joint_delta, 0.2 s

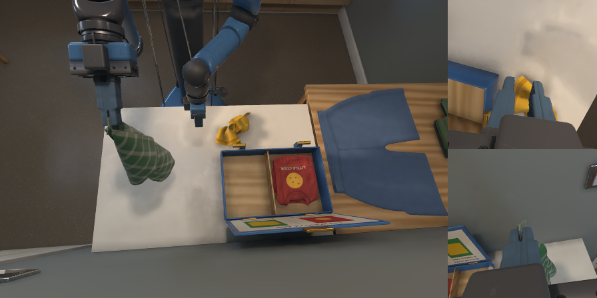R joints -22 20 139 -19 -98 8, 563 -97 566, 88 1 -47, 1 -100 -1, 3. L joints -33 -7 112 -6 -95 -58, 388 49 178, 21 0 -98, -98 -1 -21, 20. Torso joints 832. Base. Camera 751 64 947, -31 9 -95, 6 100 7

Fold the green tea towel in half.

R500500500500500500497 B500500500
